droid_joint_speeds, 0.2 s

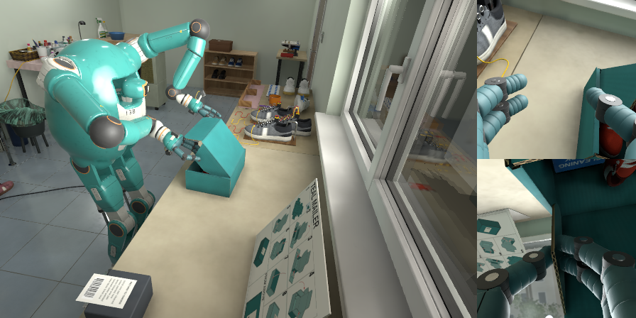R joints 72 45 -94 128 -3 -99 27, 472 -119 913, 91 -6 -41, 11 99 9, 0, tips 0 -7 145, 12 6 146, -12 9 146. L joints 120 36 -147 141 -163 89 83, 436 209 943, 87 13 -47, 22 -97 13, 57, tips 0 38 146, 12 -37 147, -12 -36 147. Torso joints 485. Base. Camera 842 -1039 1476, -19 85 -49, 96 26 6

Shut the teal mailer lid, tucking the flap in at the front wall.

[0.00, 0.02, 0.00, 0.02, -0.01, 0.01, 0.01, 1.00, 0.000, 0.000, 0.000, 0.000, 0.000, 0.000, 0.000, 0.000, 0.000, 0.30, 0.77, 0.40, -0.03, 0.65, -0.67, -0.53, 0.38, 0.000, 0.010, 0.000, 0.000, -0.007, 0.000, 0.000, -0.010, 0.001, -0.001, 0.000, 0.000, 0.00]
